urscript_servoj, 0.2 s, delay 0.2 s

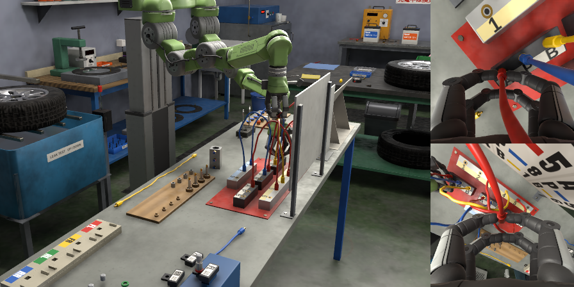R joints 15 53 42 14 54 -138 92, 666 -354 279, 1 2 -100, 59 -81 0, 9, tips 19 -13 131, 18 12 131, -18 5 129, -18 -5 129. L joints -30 38 32 12 27 -90 111, 604 -105 38, 9 -7 -99, -58 -81 0, 9, tips 18 12 130, 18 -13 130, -18 -5 130, -18 5 130. Torso joints 797. Base. Camera 1167 -1797 720, -43 84 -34, 89 46 1
servoj([0.2683, 0.9278, 0.7349, 0.2375, 0.9411, -2.4165, 1.6031]) # right
rq_move(237) # right
set_thumb([0.019, -0.013, 0.131]) # right
set_index([0.018, 0.012, 0.131]) # right
set_middle([-0.018, 0.005, 0.129]) # right
set_ring([-0.018, -0.005, 0.129]) # right
servoj([-0.5205, 0.6695, 0.5626, 0.2089, 0.4776, -1.5782, 1.9366]) # left
rq_move(236) # left
set_thumb([0.018, 0.012, 0.130]) # left
set_index([0.018, -0.013, 0.130]) # left
set_middle([-0.018, -0.005, 0.130]) # left
set_ring([-0.018, 0.005, 0.130]) # left
set_torso([0.797])
set_base([0.000, 0.000, 0.0000])

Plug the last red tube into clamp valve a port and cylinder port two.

rq_move(255) # right
set_thumb([0.018, 0.007, 0.117]) # right
set_index([0.018, -0.017, 0.108]) # right
set_middle([-0.018, -0.019, 0.108]) # right
set_ring([-0.018, 0.020, 0.108]) # right
servoj([-0.5230, 0.6644, 0.5630, 0.2058, 0.4742, -1.5801, 1.9405]) # left
rq_move(230) # left
set_thumb([0.018, 0.014, 0.130]) # left
set_index([0.018, -0.015, 0.130]) # left
set_middle([-0.018, -0.008, 0.130]) # left
set_ring([-0.018, 0.008, 0.130]) # left
set_base([0.000, 0.000, 0.0001])
